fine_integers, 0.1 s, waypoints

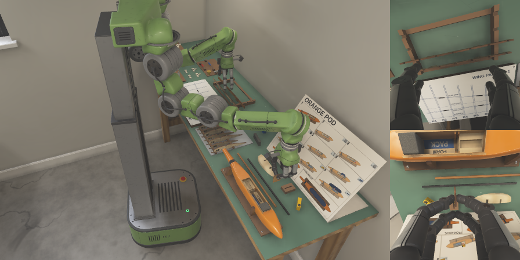R 483 -514 109, 1 1 -100, -22 97 1, 0, tips 18 -6 146, 18 8 146, -18 6 146, -18 -5 146. L 418 189 103, 0 0 -100, 0 -100 0, 126, tips 18 74 147, 18 -74 147, -18 -74 147, -18 74 147. Base. Camera 69 -1234 998, 9 75 -65, 99 -14 -2
48349,-51377,10944,-3529,31140,131,0,1805,-557,14608,1842,824,14602,-1842,575,14554,-1842,-515,14561,41826,18896,10325,-31395,11,29,12610,1842,7400,14658,1842,-7407,14654,-1842,-7407,14654,-1842,7407,14654,0,0,0

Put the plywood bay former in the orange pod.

41140,-52391,11944,-3573,31191,61,0,1806,542,14066,1842,-765,13857,-1842,-808,13845,-1842,864,13849,41838,18941,10330,-31405,11,-5,12610,1842,7400,14658,1842,-7407,14654,-1842,-7407,14654,-1842,7406,14654,7,-17,-1
